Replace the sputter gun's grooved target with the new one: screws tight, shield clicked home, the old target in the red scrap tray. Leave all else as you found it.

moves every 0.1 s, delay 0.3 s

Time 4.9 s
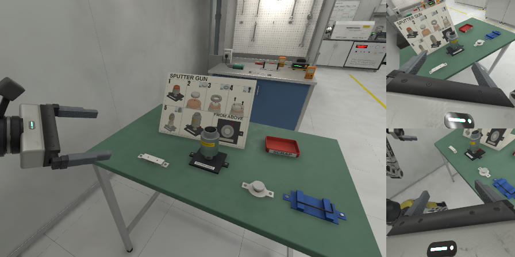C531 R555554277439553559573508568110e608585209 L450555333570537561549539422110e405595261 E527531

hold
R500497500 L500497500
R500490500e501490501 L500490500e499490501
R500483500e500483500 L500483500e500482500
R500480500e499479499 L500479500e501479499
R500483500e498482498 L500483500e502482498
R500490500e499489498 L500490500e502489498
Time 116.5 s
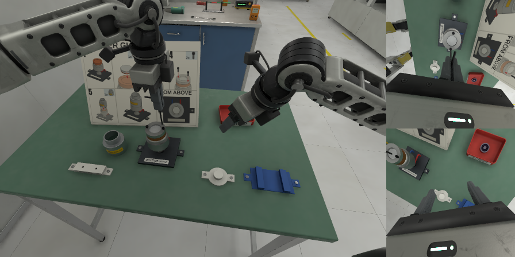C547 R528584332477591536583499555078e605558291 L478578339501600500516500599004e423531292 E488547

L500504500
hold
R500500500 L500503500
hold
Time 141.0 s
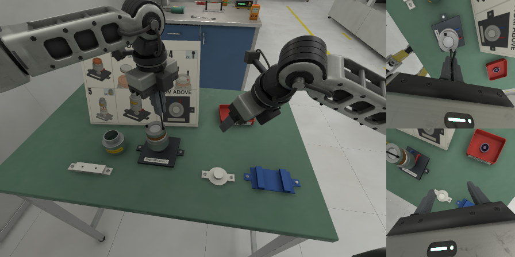C547 R527584332477591536583499555078e605558291 L478581339501600499570500572004e423530292 E488547

L500500501500558501500
L500500500500558500500
L500500500500558500500
L500500501500558500500
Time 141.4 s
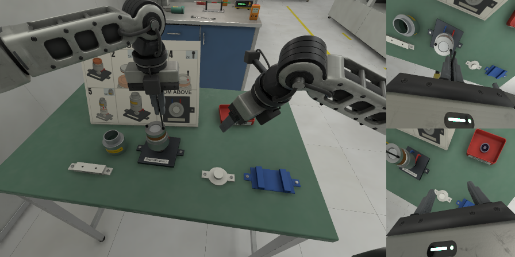C547 R527584332477591536583499555078e605558291 L478581338500600499600500494004e424530292 E488547

L500500501500558500500
L500500500500558499500
L500500500500558499500
L500500500500559500500
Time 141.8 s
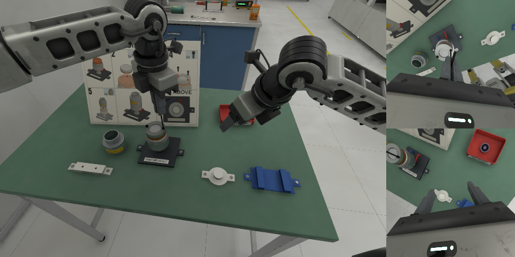C547 R527584332477591536583499555078e605558291 L478581339498600499560500420004e424530292 E488547

L501500500500559500500
L500500500500558500500
L500500500499558500500
L500500500499558500500
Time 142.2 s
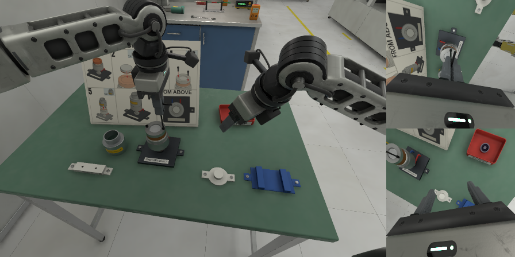C547 R527584332477591536583499555078e605558291 L478581339499600501478500402004e423530292 E488547

L501500500500558500500
L500499500500553500500
L500496500500528500500
L500492500500497500500
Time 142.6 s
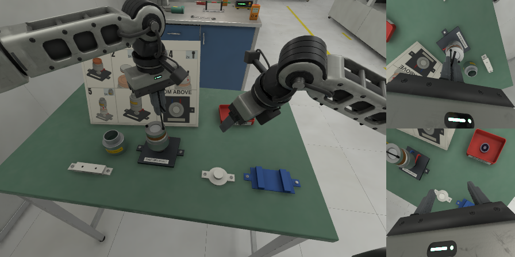C547 R527584332477591536583499555078e605558291 L478581339500600501412500453004e423530292 E488547

L498491500500469501500
L496493500500451501500
L493500500500443500500
L490501501500442500500
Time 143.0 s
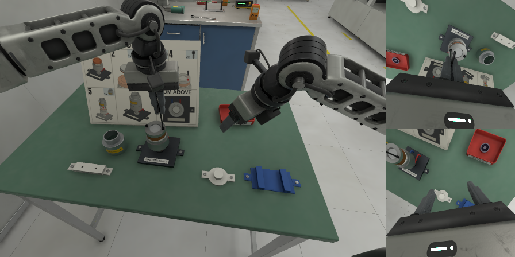C547 R527584332477591535583499555078e605558291 L478581339501600501400501492004e422530292 E488547

L488501502500442500500
L487500502500442500500
L486500502500442500500
L486500501501442500500
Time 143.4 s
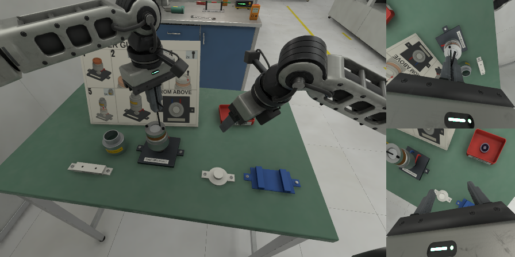C547 R527584332477591536583499555078e605558291 L475579339499600501435500424004e421529291 E488547

L487500501501442500500
L490500501500442500500
L493500501500442500500
L495501501500442500500
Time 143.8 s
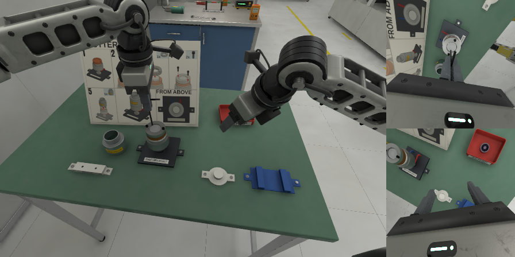C547 R527584332477591536583499555078e605558291 L469579340499600500516500401004e418529290 E488547

L497500501500442500500
L499500500500442500500
L501500500501442500500
L501500500501442500500
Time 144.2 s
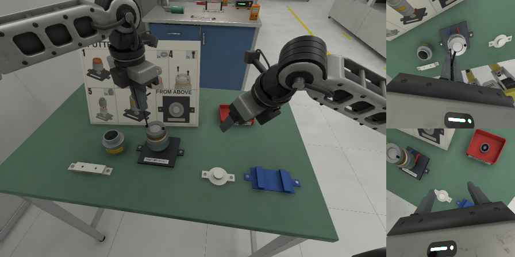C547 R527584332477591536583499555078e605558291 L466579340499600499585500447004e416529290 E488547

L500500500500442500500
L500500500500442500500
L500500500500442500500
L500500500500442500500
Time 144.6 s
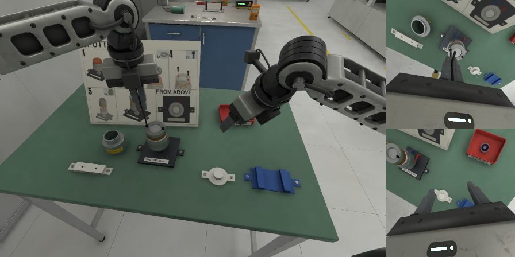C547 R527584332477591536583499555078e605558291 L466579340500600499595500530004e415529289 E488547

L500500500500442500500
L500500500500445500500e499495499
L500503500500465500500
L500505500
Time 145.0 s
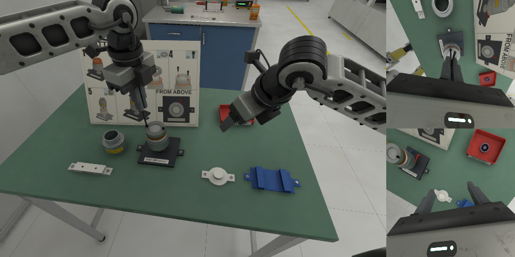C547 R527584332477591536583499555078e605558291 L466579340501600500539500592004e415529289 E488547

L500504500500498499500
hold
hold
hold
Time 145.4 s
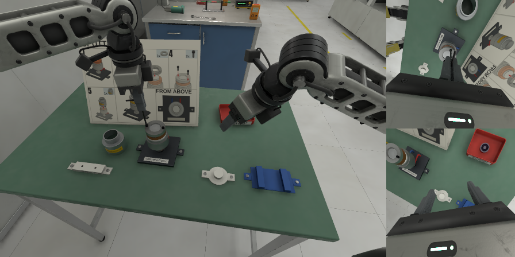C547 R528583332477591536583499555078e605558292 L466579340501600500488500599004e415528289 E488547

L500500500500524501500
L500500500500547501500
L500500500500556500500
L499500500500557500500
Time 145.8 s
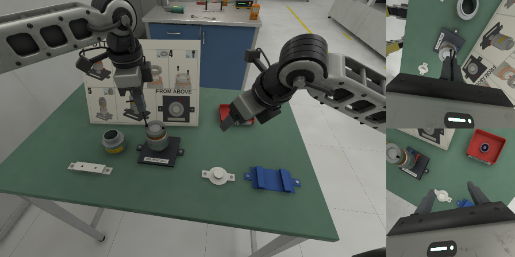C547 R527583332477591536583499555078e605558292 L466580340502600500488500599004e414528289 E488547

L499500500500557500500
L500500500501557500500
L500500500501557500500
L500500501500557500500
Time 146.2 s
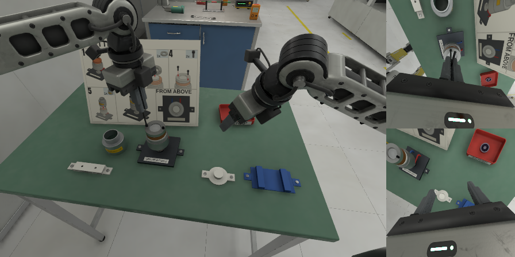C547 R527583332477591536583499555078e605558292 L466580340501600499559500580004e415528289 E488547

L500500501500557500500
L500500500501558500500
L500500500501558500500
L500500501500557500500
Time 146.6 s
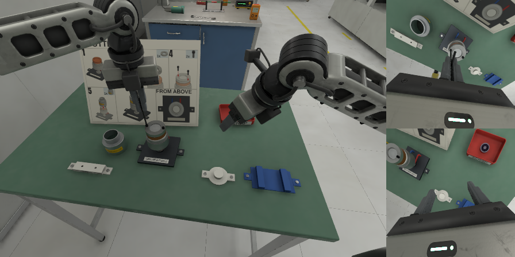C547 R527583332477591536583499555078e605558292 L466580340500600498600500509004e416529289 E488547

L500500501500557500500
L500500501500557500500
L500500501500557500500
L500500500500558500500
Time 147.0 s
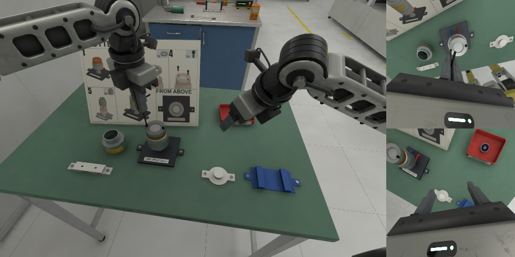C547 R527583332477591536583499555078e605558292 L466580340499600499572500431004e416529289 E488547

L500500500500558500500
L500500500500557500500
L500500500500557500500
L500500500500557500500
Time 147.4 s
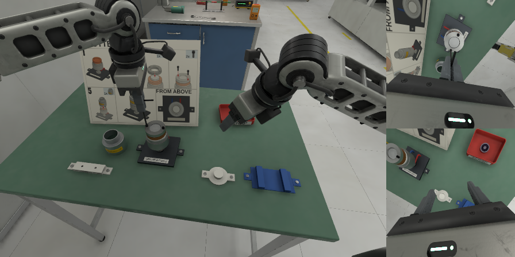C547 R527583332477591536583499555078e605558292 L466580340498600500496500400004e416529289 E488547

L500500500499557500500
L500500500499557500500
L501500500500557501500
L501500500500558501500
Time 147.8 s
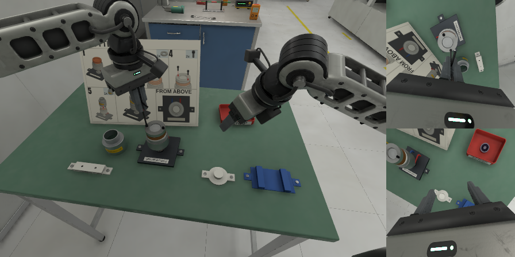C547 R527583332477591536583499555078e605558292 L466580340499600502422501437004e415529289 E488547

L500500500500558500500
L500499500499552500500
L500497500500527500500
L500495500500497500500
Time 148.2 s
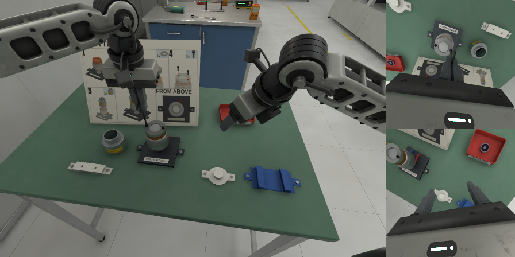C547 R527583332477591536583499555078e605558292 L466580340500600502400500506004e415530289 E488547

L500494500500469500500
L500497500500450500500
L500500500500442500500
L499501500500441500500
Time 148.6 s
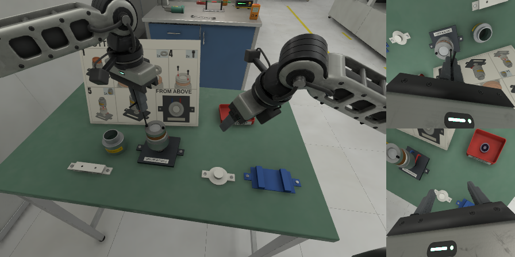C547 R527583332477591535583499555078e605558291 L466580340501600501418500557004e415529289 E488547

L499501500500441500500e499496499
L500500500500441500500
L500500500500441500500
L500500499500441500500
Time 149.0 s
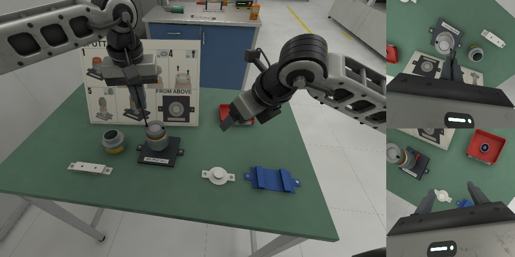C547 R527583332477591536583499555078e605558292 L466579341500600501403500478004e415529289 E488547

L500500499500441500500
L500500500500441500500
L500500500500441500500
L500500500500441500500
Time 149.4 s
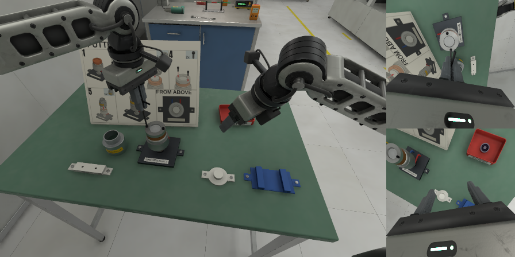C547 R527584332477591536583499555078e605558291 L466579340499600500455500411004e415528289 E488547

L500500500501441500500
L500500500500441500500
L500500500500440500500
L500500500500440500500
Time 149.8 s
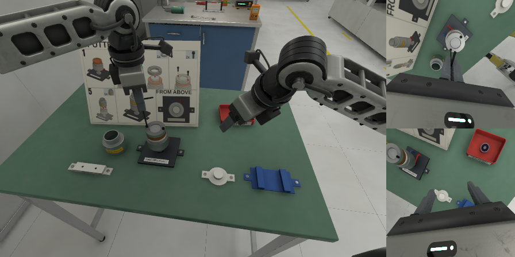C547 R527584332477591536583499555078e605558291 L466579340499600499539500408004e416528289 E488547

L500500500500441500500
L500500500500441500500
L500500500500441500500
L500500499500441500500
